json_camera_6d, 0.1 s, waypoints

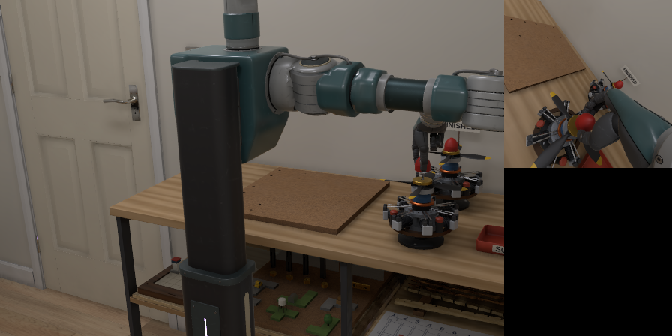R 421 -11 1589, 6 95 29, 11 -30 95, 30, tips 15 23 124, 24 67 125, 6 69 125, -10 43 56, -22 42 51. Base. Camera 695, -5 -95 -30
{"arm": {"position": [0.421, -0.011, 1.589], "rotation": [-0.992, 0.028, 0.121, 0.108, -0.300, 0.948], "gripper": 0.030, "thumb": [0.015, 0.023, 0.124], "index": [0.024, 0.067, 0.125], "middle": [0.006, 0.069, 0.125], "ring": [-0.010, 0.043, 0.056], "little": [-0.022, 0.042, 0.051]}, "base": [0.000, 0.000, 0.000]}

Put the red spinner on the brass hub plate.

{"arm": {"position": [0.422, -0.008, 1.590], "rotation": [-0.994, 0.025, 0.109, 0.096, -0.305, 0.947], "gripper": 0.016, "thumb": [0.016, 0.040, 0.120], "index": [0.023, 0.059, 0.123], "middle": [0.006, 0.060, 0.122], "ring": [-0.010, 0.042, 0.056], "little": [-0.021, 0.041, 0.051]}, "base": [0.000, -0.001, 0.000]}
